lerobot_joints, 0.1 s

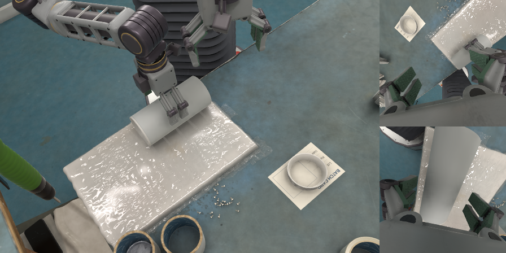R joints 72 14 -69 84 -111 103 -70, 577 32 88, 1 0 -100, 72 70 1, 108. L joints 111 42 -93 91 106 -100 -110, 585 189 285, 0 0 -100, 34 -94 0, 112. Torso joints 242. Camera 1044 241 742, -52 -18 -84, -14 98 -12
{"right_j1.pos": 71.6, "right_j2.pos": 13.7, "right_j3.pos": -69.5, "right_j4.pos": 84.1, "right_j5.pos": -110.8, "right_j6.pos": 102.9, "right_j7.pos": -69.7, "right_grip.pos": 96, "left_j1.pos": 110.7, "left_j2.pos": 42.3, "left_j3.pos": -93.1, "left_j4.pos": 91.5, "left_j5.pos": 105.5, "left_j6.pos": -100.1, "left_j7.pos": -110.1, "left_grip.pos": 100, "t1.pos": 241.7}

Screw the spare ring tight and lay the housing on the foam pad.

{"right_j1.pos": 79.1, "right_j2.pos": 14.6, "right_j3.pos": -72.5, "right_j4.pos": 84.0, "right_j5.pos": -103.1, "right_j6.pos": 102.9, "right_j7.pos": -68.2, "right_grip.pos": 100, "left_j1.pos": 110.8, "left_j2.pos": 42.3, "left_j3.pos": -93.1, "left_j4.pos": 91.5, "left_j5.pos": 105.6, "left_j6.pos": -100.2, "left_j7.pos": -110.1, "left_grip.pos": 100, "t1.pos": 241.3}
